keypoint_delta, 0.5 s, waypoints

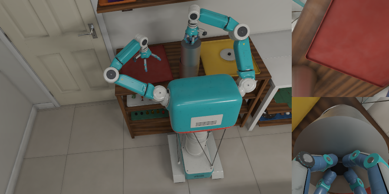R 199 931 1114, 0 100 4, -100 0 -6, 16, tips 0 -14 121, 13 0 120, 0 15 121, -17 0 122. L -102 1060 1099, 10 99 12, -99 8 11, 126, tips 0 90 112, 89 0 112, 0 -90 112, -90 0 112. Base. Camera 1267, -9 80 59, 99 11 0

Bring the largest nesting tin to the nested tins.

R501588500483500500513500502t500528478i465499469m500462465r540499462 L500500500t500500499i501500500m500500500r500500499 B500500500
